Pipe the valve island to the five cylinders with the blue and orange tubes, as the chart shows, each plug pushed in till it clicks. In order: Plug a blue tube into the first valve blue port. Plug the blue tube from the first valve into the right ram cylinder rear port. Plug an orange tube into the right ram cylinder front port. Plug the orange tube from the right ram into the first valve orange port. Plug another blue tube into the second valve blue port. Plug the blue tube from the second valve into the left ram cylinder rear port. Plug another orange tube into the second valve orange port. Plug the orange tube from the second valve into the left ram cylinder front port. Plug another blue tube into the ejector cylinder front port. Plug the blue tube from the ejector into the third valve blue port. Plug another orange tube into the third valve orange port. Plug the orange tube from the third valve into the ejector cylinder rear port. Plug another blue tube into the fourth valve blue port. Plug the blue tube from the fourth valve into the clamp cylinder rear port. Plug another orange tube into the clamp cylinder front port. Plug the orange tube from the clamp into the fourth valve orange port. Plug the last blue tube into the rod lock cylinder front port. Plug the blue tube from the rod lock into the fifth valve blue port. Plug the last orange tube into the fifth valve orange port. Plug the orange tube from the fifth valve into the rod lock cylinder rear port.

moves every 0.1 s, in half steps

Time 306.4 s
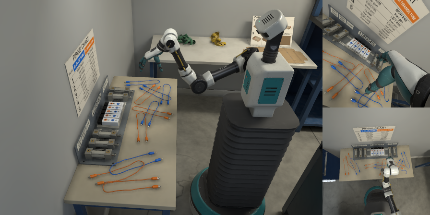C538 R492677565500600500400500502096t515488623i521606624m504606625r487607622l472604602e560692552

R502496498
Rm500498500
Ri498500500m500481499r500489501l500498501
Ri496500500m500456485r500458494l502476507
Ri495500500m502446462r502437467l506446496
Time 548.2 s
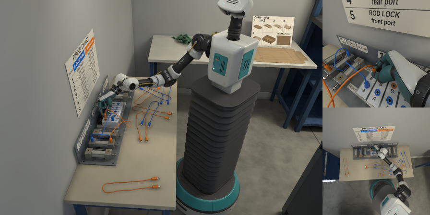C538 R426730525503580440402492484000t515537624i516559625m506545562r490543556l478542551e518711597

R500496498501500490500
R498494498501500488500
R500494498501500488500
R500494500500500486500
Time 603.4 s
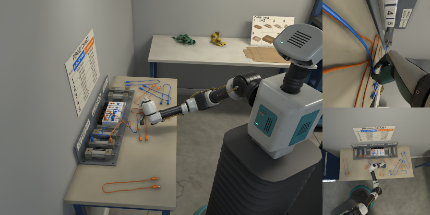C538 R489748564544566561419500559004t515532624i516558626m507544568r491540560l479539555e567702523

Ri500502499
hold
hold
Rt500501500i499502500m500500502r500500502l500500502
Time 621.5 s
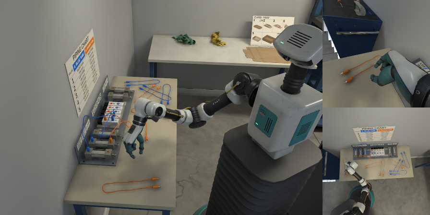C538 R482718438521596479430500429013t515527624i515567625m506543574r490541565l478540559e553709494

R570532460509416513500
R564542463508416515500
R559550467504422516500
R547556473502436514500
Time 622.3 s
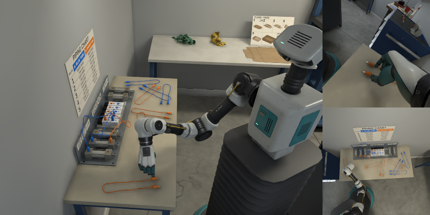C538 R499736429514599500501500400013t515527624i515567625m506543574r490541565l478540559e558715479

hold
hold
hold
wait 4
R504508500500498502500
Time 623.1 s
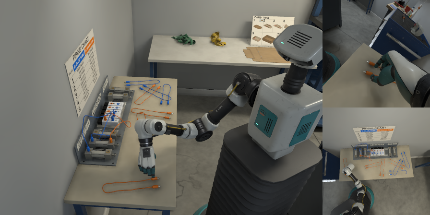C538 R499737429514599500501500400013t515527624i515567625m506543574r490541565l478540559e559715479

R504520498
R506532497502496500500
R504532498
R504530500
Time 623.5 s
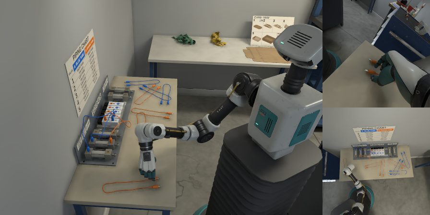C538 R499744429514599501503501400013t515527624i515567625m506543574r490541565l478540559e560716478

R504526500
R504520500
R502514500
R502506498
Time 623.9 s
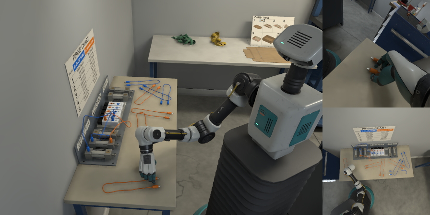C538 R499748429514599501503501400013t515527624i515567625m506543574r490541565l478540559e562717477

hold
hold
R502500500t500505500i500496500
hold
Rt500506500i500496500
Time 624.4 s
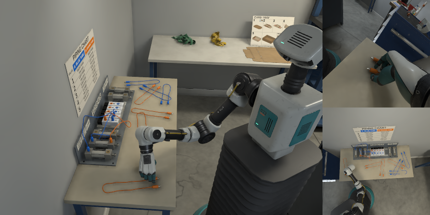C538 R499748429514599501503501400011t515528625i515564625m506543574r490541565l478540559e562717477

Rt500505500i500496500
Rt500506500i500496500
Rt500506499i500495500
Rt500507499i501495500
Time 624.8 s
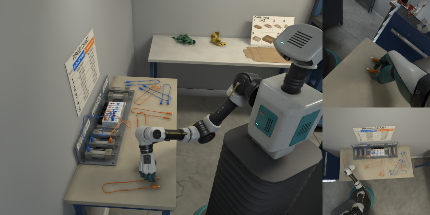C538 R499748429514599501503501400004t515532625i516560626m506543574r490541565l478540559e562717477

Rt500503499i500499499
Rt501512496i502490496m500500499r500500499l501500499
Rt502522492i503481492m500500497r500500497l501500497
Rt503527489i505475489
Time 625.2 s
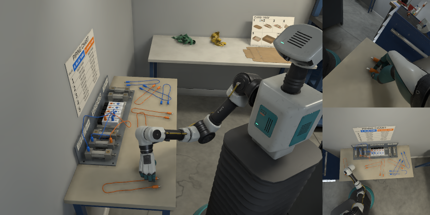C538 R499748429514599501503501400001t515535624i516558625m506544573r490541564l479540558e562717477

Rm500500497r500500497l501500497
Rm500500497r500500497
Rm500500497l500500498
Rm500500497r500500497l500500498
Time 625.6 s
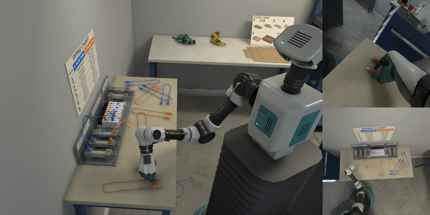C538 R499748429514599501503501400001t515535624i516557625m506544569r490541561l479540555e562717477

hold
R502492502m500500497r500501497l500501498
R500478504
R498466518500496502500m500500497l500501498
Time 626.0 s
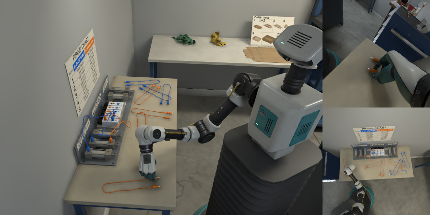C538 R499747429514599501503501400001t515535624i516557625m506544566r490541557l479541552e561717478

R495462543500492502500m500500497r499501499
R493470563500488500500
R492480571500488500500
R490486574500488500500
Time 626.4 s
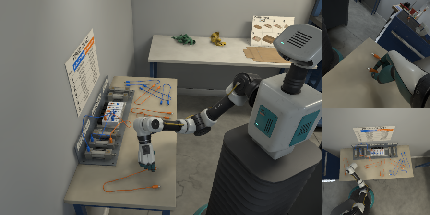C538 R497741440513599502510501400001t515535624i516558625m507544563r490542557l478541551e557713489

R490490576500488500500
R490492574500486500500
R492496573500486500500
R492500573500488498500
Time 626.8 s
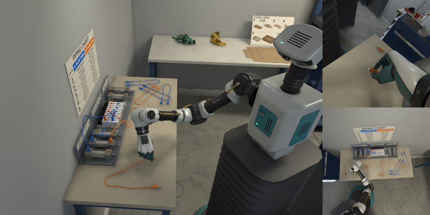C538 R495740455513599503519501402001t515535624i516558625m507544563r490542557l478541551e555707502

R490506574502488498500
R490512572502488500500
R491520563500488500500
R495524547500492500500
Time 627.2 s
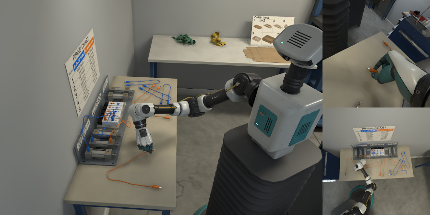C538 R493743470513599505527501404001t515535624i516558625m507544563r490542557l478541551e553702510

R499524524
R503518508t501513495i502487495m500501500
Rt500499500i500499500m500500501
R502500498t500498500i500502500m500499500
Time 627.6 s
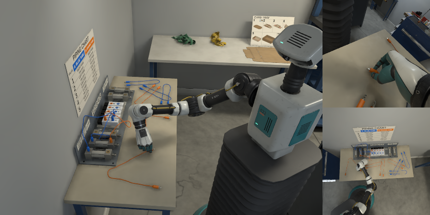C538 R492747473513599505528501404003t515534624i516558625m507544563r490542557l478541551e553702510

Rt500497500i499504500
Rt500494500i499508500m500500502r500500502l500499502
Rt500494500i499507500m500500505r500500504l501498503
Rt500496500i500504500r500499503l500499505
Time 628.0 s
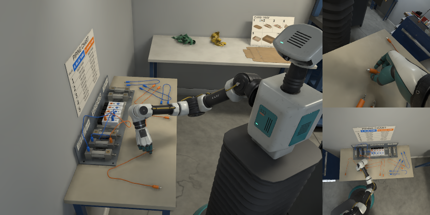C538 R492748473513599505528501404012t515528624i515566625m507543566r490542559l478540553e553702510

Rm500500507r500498506
Rr500499505l500500502
Rm499500505r500500504l501500502
Rr500500502
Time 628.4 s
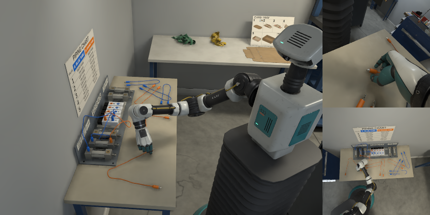C538 R492747473513599505528501404014t515526624i515567625m506543573r490540565l478539558e553702510

Rl501500502
hold
R504494500l500500501
R502480500
R502464498500502502500
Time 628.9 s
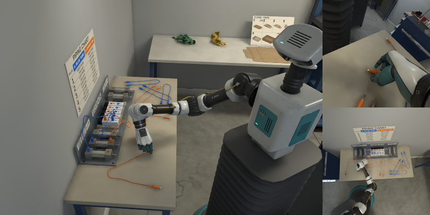C538 R492746473513599505528501404014t515526624i515567625m506543574r490540566l478539559e553702510

R500452496499518508500
R500452496498538516500
R500466496497558525500
R501480494499570528500
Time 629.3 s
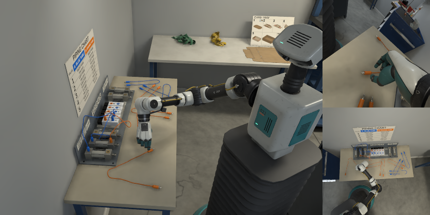C538 R491738473502600502499502400014t515526624i515567625m506543574r490540566l478539559e559696524

R501490492501572528500
R501490488503568528500
R498492484507566527500
R496492484509564527500
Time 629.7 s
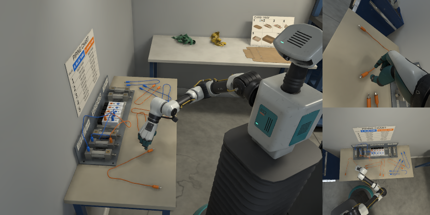C538 R490737471486599509454501411014t515526624i515567625m506543574r490540566l478539559e570691536

R494494485513562525500
R494494487517562522500
R492494487518562518500
R495494489520560516500
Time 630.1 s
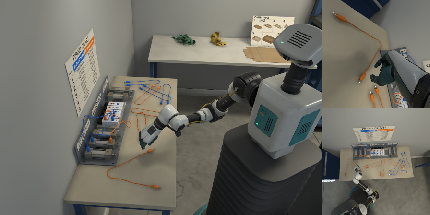C538 R489736469479594525422500438014t515526624i515567625m506543574r490540566l478539559e581714514

R495496489522560514500
R495498489525564511500
R492496487527566509500
R490496485531572505500
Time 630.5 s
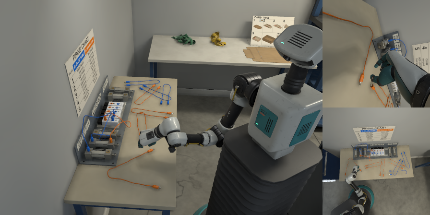C538 R488735469489588547403500477014t515526624i515567625m506543574r490540566l478539559e584725479

R488496483532576502500
R488496483534578498500
R488496485536580496500
R489498489533576492500
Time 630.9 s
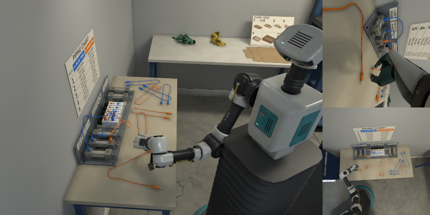C538 R486735467520575563405500530014t515526624i515567625m506543574r490540566l478539559e573720457

R491502493529570489500
R496508500525564487500
R501516508519556488500
R509522511513538491500
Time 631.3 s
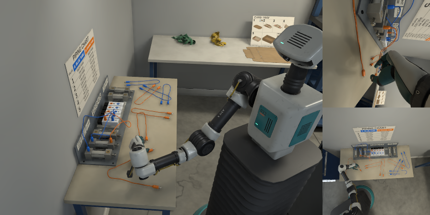C538 R486737467552562559426500567014t515526624i515567625m506543574r490540566l478539559e555709450

R513522513506518495500
R513518509
hold
hold
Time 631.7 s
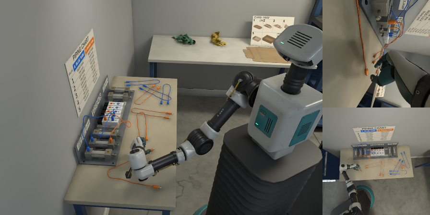C538 R488740469556560557429500570014t515526624i515567625m506543574r490540566l478539559e553708451

hold
R511506507
R520516514
R524524517
